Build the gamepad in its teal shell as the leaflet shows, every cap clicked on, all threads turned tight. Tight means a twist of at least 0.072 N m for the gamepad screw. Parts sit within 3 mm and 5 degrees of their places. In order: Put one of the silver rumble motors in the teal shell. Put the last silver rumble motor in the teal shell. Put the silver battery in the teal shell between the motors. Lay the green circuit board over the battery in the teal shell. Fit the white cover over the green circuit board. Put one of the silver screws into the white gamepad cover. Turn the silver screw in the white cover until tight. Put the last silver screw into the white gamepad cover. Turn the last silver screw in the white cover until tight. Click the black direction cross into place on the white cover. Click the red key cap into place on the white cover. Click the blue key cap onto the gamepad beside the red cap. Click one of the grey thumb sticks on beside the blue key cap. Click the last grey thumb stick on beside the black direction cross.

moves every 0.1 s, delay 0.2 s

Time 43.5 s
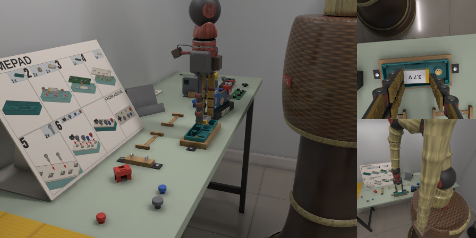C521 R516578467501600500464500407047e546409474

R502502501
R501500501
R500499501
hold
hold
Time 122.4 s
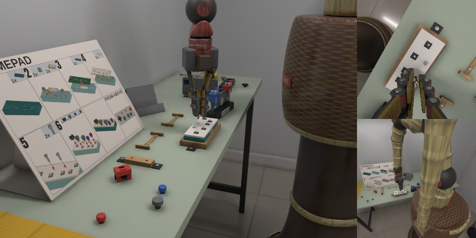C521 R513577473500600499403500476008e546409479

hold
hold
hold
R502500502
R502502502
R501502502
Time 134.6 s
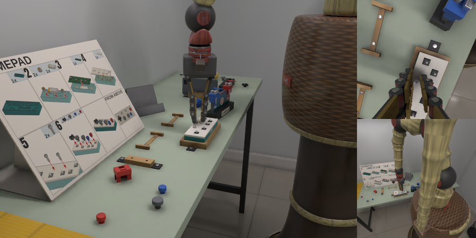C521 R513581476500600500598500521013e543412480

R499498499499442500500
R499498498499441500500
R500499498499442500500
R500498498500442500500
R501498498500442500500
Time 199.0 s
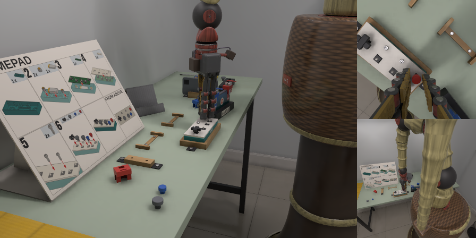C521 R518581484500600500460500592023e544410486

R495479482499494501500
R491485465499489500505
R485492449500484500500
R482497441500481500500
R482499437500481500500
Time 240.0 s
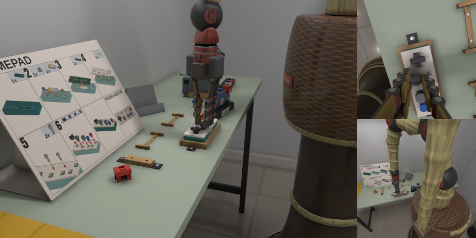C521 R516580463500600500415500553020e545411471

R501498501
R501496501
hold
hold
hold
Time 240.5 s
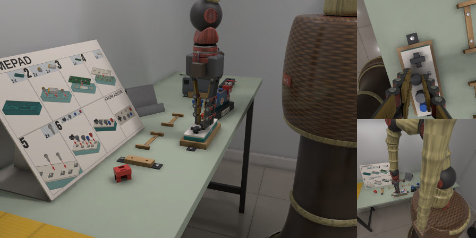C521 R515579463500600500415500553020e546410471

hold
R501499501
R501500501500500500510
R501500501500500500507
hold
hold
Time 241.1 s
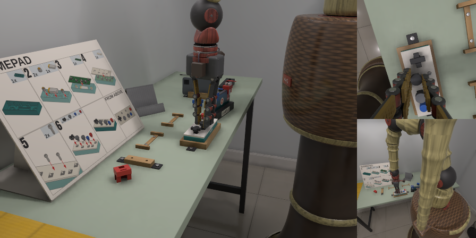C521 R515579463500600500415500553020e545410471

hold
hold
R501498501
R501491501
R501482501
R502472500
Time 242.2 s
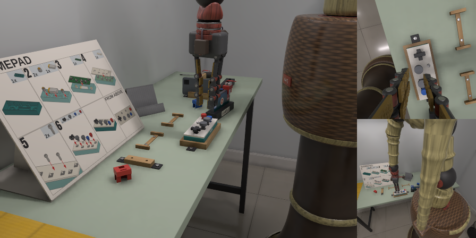C521 R518560462499600500415499553027e557394473

R521477494
R519487494
R512497497
R505504500
R501505501
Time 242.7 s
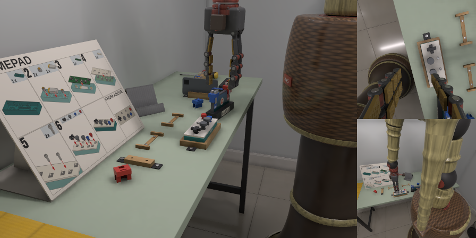C521 R527550459499600500415499553060e568385472

R501503501
R501500501
hold
hold
hold
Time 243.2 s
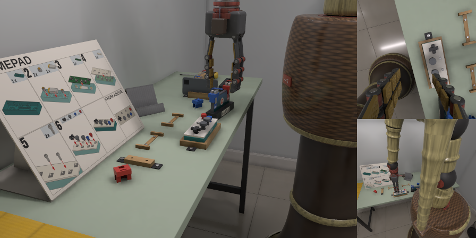C521 R527552459500600500415500553060e566386472

hold
hold
hold
hold
hold
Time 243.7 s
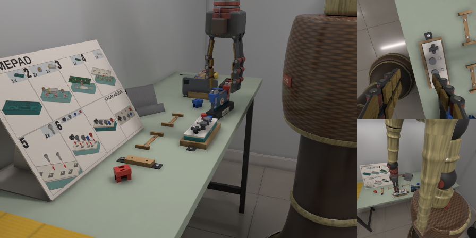C521 R527552459500600500415500553060e566386472

hold
hold
hold
hold
hold
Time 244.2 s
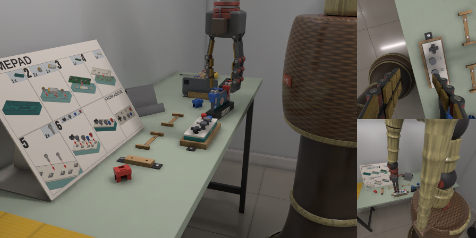C521 R527552459500600500415500553060e566386472

done
